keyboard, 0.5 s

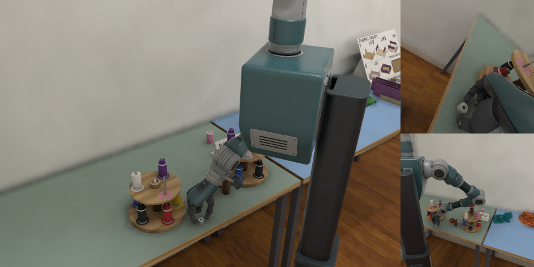R -3 867 944, 0 100 -1, -88 0 -47, 17, tips 15 24 124, 16 69 125, 6 43 74, -10 40 66, -22 39 59. Base. Camera 885, 0 50 87, 100 1 0

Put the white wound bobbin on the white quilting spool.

> d1 f3 x1 thumb 0 2 1 index -1 -3 1 little 0 -1 1
